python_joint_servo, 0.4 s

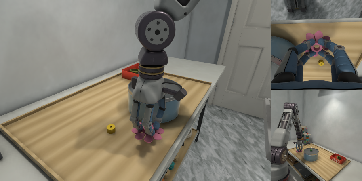R joints -40 30 114 0 36 -50, 682 319 75, 0 0 -100, 0 100 0, 6, tips 19 -11 146, 18 11 147, -18 11 146, -18 -11 146. Torso joints 361. Base. Camera 509 640 362, 50 -75 -44, -83 -56 1
arm.servo_j([-0.694, 0.524, 1.994, 0.003, 0.626, -0.877])
arm.gripper.move(0.006)
arm.move_thumb(0.019, -0.011, 0.146)
arm.move_index(0.018, 0.011, 0.147)
arm.move_middle(-0.018, 0.011, 0.146)
arm.move_ring(-0.018, -0.011, 0.146)
torso.move(0.361)
base.move(0.000, 0.000, 0.000)

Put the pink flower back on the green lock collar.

arm.servo_j([-0.609, 0.375, 1.973, 0.002, 0.798, -0.960])
arm.gripper.move(0.000)
arm.move_thumb(0.018, -0.007, 0.144)
arm.move_index(0.018, 0.003, 0.144)
arm.move_middle(-0.018, 0.005, 0.143)
arm.move_ring(-0.018, -0.002, 0.143)
